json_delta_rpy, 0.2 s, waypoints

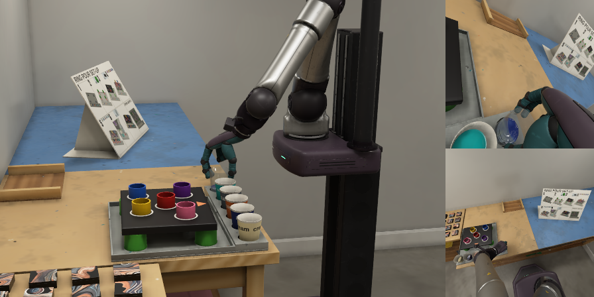R 377 235 900, 0 -3 -100, 70 -71 2, 50, tips 15 12 125, 24 77 126, 6 77 125, -10 43 56, -22 42 51. Base. Camera 686 1822 1399, -19 -95 -25, -98 19 1

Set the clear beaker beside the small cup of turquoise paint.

{"arm": {"position": {"x": 0.7, "y": 0.0, "z": 2.4}, "grip": 0.66, "thumb": {"thumb_x": 0.0, "thumb_y": -9.5, "thumb_z": 0.0}, "index": {"index_x": 0.0, "index_y": 11.5, "index_z": 0.0}, "middle": {"middle_x": 0.0, "middle_y": 11.5, "middle_z": 0.0}, "ring": {"ring_x": -0.1, "ring_y": -0.8, "ring_z": 1.9}, "little": {"little_x": 0.7, "little_y": -0.9, "little_z": 0.8}}, "base": {"forward": -0.3, "left": -0.6, "turn_left": 0.0}}
